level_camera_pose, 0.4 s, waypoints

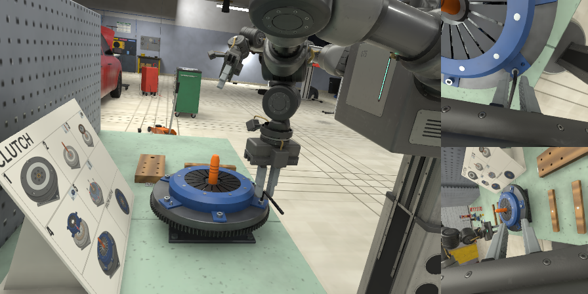R 15 87 1063, -25 58 -77, -15 76 63, 24. L 135 284 634, -1 100 4, 96 0 29, 17. Base. Camera 406, 3 29 96, 99 -12 0
R504522516475558423485576563024 L534571408499600504596500529017 B500500500

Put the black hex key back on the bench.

L534571409499600504596500529000
